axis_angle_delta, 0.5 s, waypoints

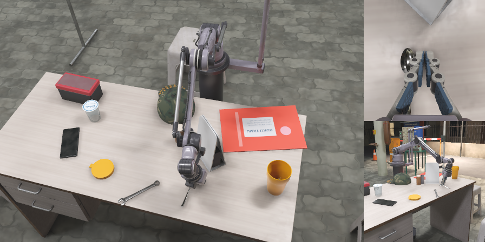R 542 98 20, -37 7 -93, 12 99 2, 3. Camera 1238 332 1228, -61 -25 -76, -29 95 -7

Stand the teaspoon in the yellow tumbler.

position: -0.7 -7.2 -0.1; rotation: -0.03 0.00 1.00 33.7; gripper: 0.6
